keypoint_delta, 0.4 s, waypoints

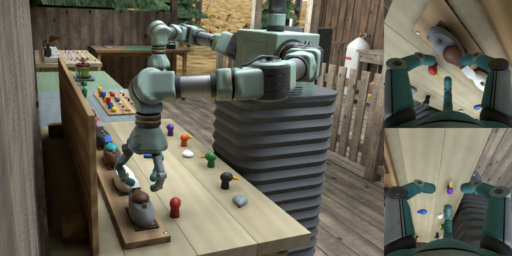R -132 323 1682, 1 100 -1, 100 -1 5, 54, tips 0 -34 135, 30 17 136, -30 18 137. L -96 406 885, -2 100 -1, -99 -2 -12, 52, tips 0 34 135, 29 -17 136, -29 -17 136. Base. Camera 507, 1 28 96, 100 -4 0

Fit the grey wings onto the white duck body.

R501500500495499499504499500t500500500i500501500m500500500 L641518574507500472499499527t500500500i500500500m500500500 B500500500
